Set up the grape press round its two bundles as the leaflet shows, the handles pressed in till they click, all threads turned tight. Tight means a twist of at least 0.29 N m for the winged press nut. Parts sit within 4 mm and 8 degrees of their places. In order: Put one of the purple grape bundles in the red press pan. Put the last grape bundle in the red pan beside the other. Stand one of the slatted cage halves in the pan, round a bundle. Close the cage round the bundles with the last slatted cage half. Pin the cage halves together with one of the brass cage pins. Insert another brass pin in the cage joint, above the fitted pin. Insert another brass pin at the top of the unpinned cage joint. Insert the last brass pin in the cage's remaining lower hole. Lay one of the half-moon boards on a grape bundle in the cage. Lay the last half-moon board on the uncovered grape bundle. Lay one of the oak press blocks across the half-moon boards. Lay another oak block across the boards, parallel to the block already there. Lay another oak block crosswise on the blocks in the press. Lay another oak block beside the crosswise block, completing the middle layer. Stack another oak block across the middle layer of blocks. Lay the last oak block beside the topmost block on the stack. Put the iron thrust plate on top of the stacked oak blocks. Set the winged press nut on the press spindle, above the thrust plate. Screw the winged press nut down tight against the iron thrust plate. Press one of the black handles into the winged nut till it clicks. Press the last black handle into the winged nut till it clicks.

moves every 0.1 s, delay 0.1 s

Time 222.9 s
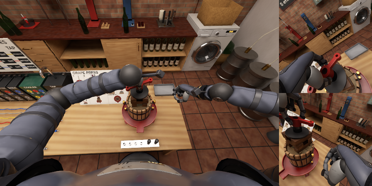C555 R549626328462592490474500597000t518539606i520551607m506544568r490541561l479540555e633557262 L499609340509599506503506400031t515478624i524432625m506430625r490457556l478458551e419590305 E500555

hold
hold
L500500500499505500500
L500500500499511500500
L499500500500515500500
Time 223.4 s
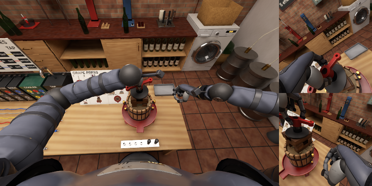C555 R549626328462592490474500597000t518539606i520551607m506544568r490541561l479540555e633557262 L499609340509599505500505400031t515478624i524432625m506430625r490457556l478458551e418590305 E500555

L499500500500517499500
L500500500500518499500
L500500500500518500500
L500500500500518500500e484492497
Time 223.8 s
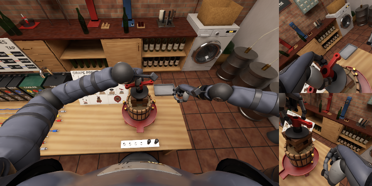C555 R549626328462592490474500597000t518539606i520551607m506544568r490541561l479540555e634557262 L499609340511599503476506403031t515478624i524432625m506431625r490457556l478458551e412588303 E500555

L500500500500518500500
L500500500500518500500
L500502501499517500500t501480495i499510498m500510497
L500502501499515500500t500493499i500503499m500503499
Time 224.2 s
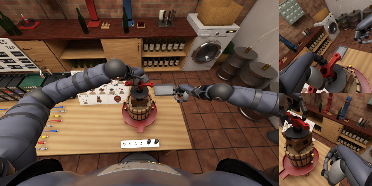C555 R549626328462592490474500597000t518539606i520551607m506544568r490541561l479540555e634557262 L500609340511599500451506413031t515478624i524432625m506431625r490457556l478458551e406585302 E500555

L500501500500513500500t500501500i500499500m500499500
Lt500502500i500498500m500498500
L500501500500502500500t500503500i500497500m500497500
Lt500503500i500496500m500496500
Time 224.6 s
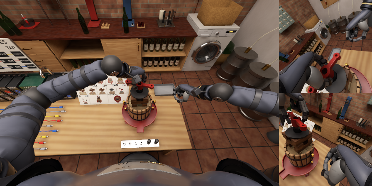C555 R549626328462592490474500597000t518539606i520551607m506544568r490541561l479540555e634557262 L500610340511599498436505423035t516480625i524431625m506429625r490457556l478458551e403584301 E500555

Lt499509499i500490500m500490500r500502503l500502504
Lt499507500i500491500r500501503l500501503
Lt500504500r500502506l501502506
Li500497500r500501504l501500503
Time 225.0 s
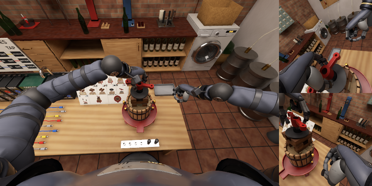C555 R549626328462592490474500597000t518539606i520551607m506544568r490541561l479540555e634557262 L500610340510599498436505424049t515486624i524423625m506422625r490458558l478459553e403584301 E500555

Rt507505500i499505504m500500502 Lt500499500l500500503
Rt527516500i497533514m499502524r500496509l500500502 Lr500500502l500500502
Rt540530492i501569506m497534554r498511544l500500522 Lr500500502
Rt537541480i505579486m497589543r493558558l492525546 Lr500500502
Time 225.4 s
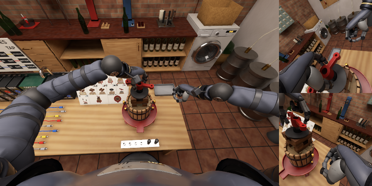C555 R549626328462592490474500597000t528545607i518561615m506542575r490540563l479540556e634557262 L500610340510599498436505424054t515488624i524419625m506419625r490459563l478460557e403584301 E500555

Rt517545470i508551480m499604506r493601526l482569536 Lr500500502l501500501
Rt496537474i507521485m501572479r495586495l479578507
Rt493520483i504506494m501519489r499543481l486549488
Rt494507496i499497503r500511491l496514490
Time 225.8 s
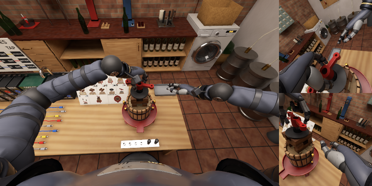C555 R549626328462592490474500597032t564595579i525638603m504646609r483630611l462602601e634557262 L500610340510599498436505424054t515488624i524419625m506419625r490459565l479460559e403584301 E500555

Rt498490507i492470521m499467517r500489508l499500499 Ll500501501
Rt492474514i490437527m500419506r503439516l504475512
Rt480460511i494420516m502408472r506407487l515436502
Rt468454498i500440502m503437454r506422454l519429473
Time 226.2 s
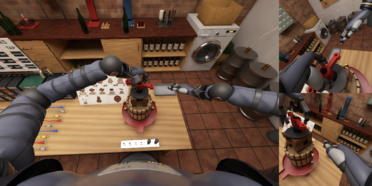C555 R549626328462592490474500597001t555592583i518609622m503606625r484617617l459609596e634557262 L500610340510599498436505424054t515488624i524419625m506419625r490459566l479461560e403584301 E500555

Rt474467494r504465451l512454458
Rt486482495i501491498l507487468
Rt495495498i500497499m500499493r500500492
Rt497497498m500500495r500500497l501500496 Lt500497500i500503500m500503500
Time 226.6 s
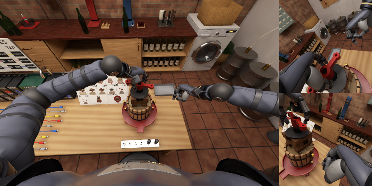C555 R549626328462592490474500597000t524547582i518550625m506544580r490540569l477538564e634557262 L500610340510599498436505424054t515488624i524419625m506419625r490459566l479461560e403584301 E500555

Rt498498499m500500496 L500495499t500495500i500505500m500505500
Ri500497499 L500489499t500495500i500505500m500505500
L501481497t500496500i500505500m500505500
L503476493500499500500t500496500i500504500
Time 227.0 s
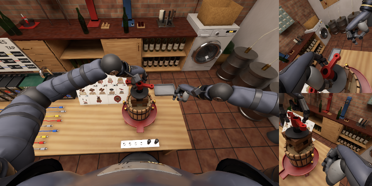C555 R549626328462592490474500597000t521544580i517548624m506544574r490540566l478538560e634557262 L500608340510599498436505424046t515484624i524423625m506423625r490459566l479461560e404583302 E500555

Ri500500501 L505481481499496500500t500495499m500503499l500499499
L507491469499493500500t500499500m500501500
Ri500502501 L507507463499489500500t500496500i499502500m500503500
L507523463499487501500t500501500i499500500m500500501l501500500e512516498
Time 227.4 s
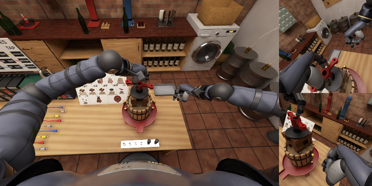C555 R549626328462592490474500597000t521544580i517547624m506544574r490540566l478538560e634557262 L502600332511599498440505420037t515479624i524427625m506427625r490459566l478461559e406581304 E500555

L507536466499486501500i500499500m500499500e514523495
L506543470499486501500m500499500e515529490
R497497503501499499500 L506546472499486501500e516533486
R492493507503499497500 L506546473499486501500e516533484
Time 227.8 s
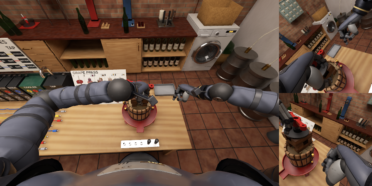C555 R549626328462592490474500597000t521544580i518548625m506544574r490540566l478538560e634557262 L504614317510599499458503409038t515480624i524427625m506427625r490459566l479461559e411591301 E500555

R484487514507498495500 L506546472499486501500e517532482
R475481521510496493500 L505546473499486501500e516531479
R469476527512495491500 L505547474499487500500e515530477
R466474531513495490500 L505547474499488500500e514528476
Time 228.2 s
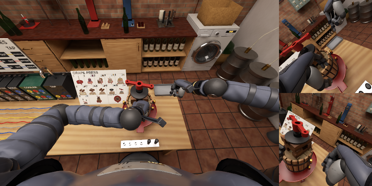C555 R542621335468595497470493595000t521544580i518548625m506544574r490540566l478538560e630557270 L507635306509600500479502402038t515480624i524426625m506427625r490459566l479461559e418605293 E500555

R464474531514495490500 L506547474499489501500e514525475
R463474528514495490500 L506547474500491501500e513522475
R463481519511495492500 L507547475500492500500e511520475
R464488510509497494500 L507546476499493500500e511518476
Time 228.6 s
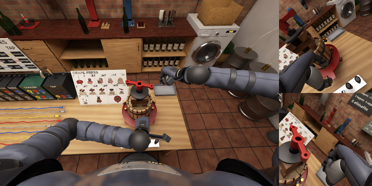C555 R528610348483597515461480590000t521544580i518548625m506544574r490540566l478538560e620557287 L509655294509600500495501400038t515480624i524426625m506427625r490459566l479461559e424616282 E500555

R466497500506498496500 L509542480499495500500e512514480
R469502493503499498500 L510537485500497500500e513511484
R476504491 L509528490
R483504493 L508518495
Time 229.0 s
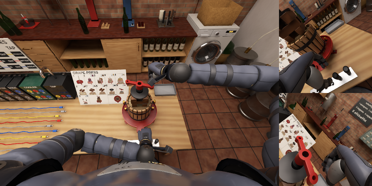C555 R515607350488597523456474586000t521544580i518548625m506544574r490540566l478538560e609558299 L513672286509600500503500400038t515480624i524426625m506427625r490459566l479461559e430623273 E500555

R491503496 L505508498
hold
R500500499 L500500500
hold
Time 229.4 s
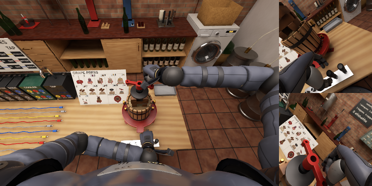C555 R508609348488597523456474586000t521544580i518548625m506544574r490540566l478538560e605560302 L515679284509600500503500400038t515480624i524426625m506427625r490459566l479461559e432624271 E500555

L499500500
hold
R502500493
R506500474
R503501460
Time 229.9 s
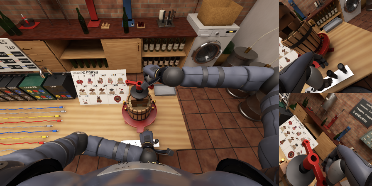C555 R509609347488597523456474586000t521544580i518548625m506544574r490540566l478538560e605560301 L515679284509600500503500400038t515480624i524426625m506427625r490459566l479461559e432624271 E500555

R487500459
R468501469e471510520
R456501489i500497499e456507527
R455501510e457502525
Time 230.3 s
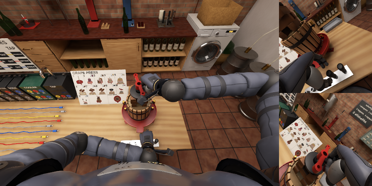C555 R503609332488596523456474586000t521544580i517549625m506544574r490540566l478538560e601564304 L515679284509600500503500400038t515480624i524426625m506427625r490459566l479461559e431624271 E500555

R467501530
R487500541
R511500542
R530500533e525492489
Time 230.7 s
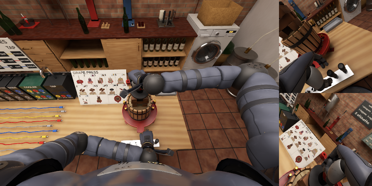C555 R491609342489597523456475586000t521544580i518546624m506544574r490540566l478538560e589564311 L516679284509600500503500400038t515480624i524426625m506427625r490459566l479461559e433624271 E500555

R543500515i499503501e537491481
R544501494
R535501473
R518501460
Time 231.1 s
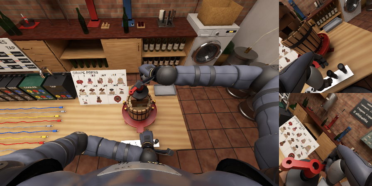C555 R506610348488597523456474586000t521544580i517549625m506544574r490540566l478538560e602562303 L515679284509600500503500400038t515480624i524426625m506427625r490459566l479461559e432624271 E500555

R495501457e500507499
R475501465e478508515
R459501481i500498499e460509526
R455501501i500498499e455507526
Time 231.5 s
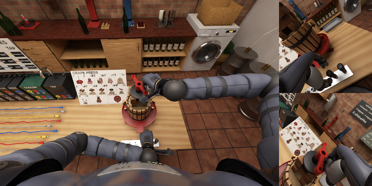C555 R507610334488596524456474586000t521544580i517550625m506544574r490540566l478538560e603565302 L515679284509600500503500400038t515480624i524426625m506427625r490459566l479461559e431624271 E500555

R461501522i500498500e462501520
R477501537i500501501e480497511
R500500543i500501500e499493502
R521500539
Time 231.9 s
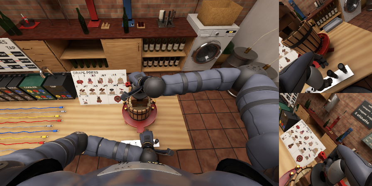C555 R491611339489597523456475586000t521544580i518545624m506544574r490540566l478538560e589566311 L516679284509600500503500400038t515480624i524426625m506427625r490459566l479461559e432624271 E500555

R539500524i499503501
R546500504i499504502 L501500500
R541500481i499504502
R526500465i500501500e527498480
